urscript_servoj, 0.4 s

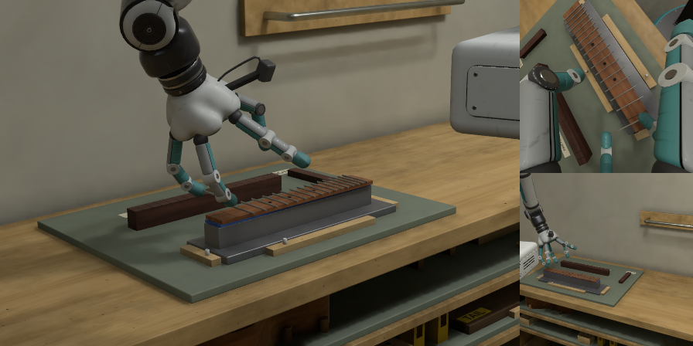R joints -10 48 98 -34 54 -39, 568 -21 115, -13 -49 -86, 22 83 -50, 100, tips 0 -58 147, 109 -35 133, 34 47 147, -34 47 147, -110 -35 131. Torso joints 871. Base. Camera -119 904 415, 55 -79 -26, -82 -57 -2
servoj([-0.1825, 0.8369, 1.7065, -0.6010, 0.9358, -0.6795])
rq_move(93)
set_thumb([0.000, -0.058, 0.147])
set_index([0.109, -0.035, 0.133])
set_middle([0.034, 0.047, 0.147])
set_ring([-0.034, 0.047, 0.147])
set_little([-0.110, -0.035, 0.131])
set_torso([0.871])
set_base([0.000, 0.000, 0.0000])

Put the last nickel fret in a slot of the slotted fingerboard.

servoj([-0.1948, 0.8171, 1.7894, -0.6235, 0.8898, -0.6279])
rq_move(95)
set_thumb([0.000, -0.058, 0.146])
set_index([0.113, -0.036, 0.129])
set_middle([0.033, 0.047, 0.147])
set_ring([-0.033, 0.048, 0.147])
set_little([-0.114, -0.036, 0.128])
set_base([0.000, 0.000, 0.0001])
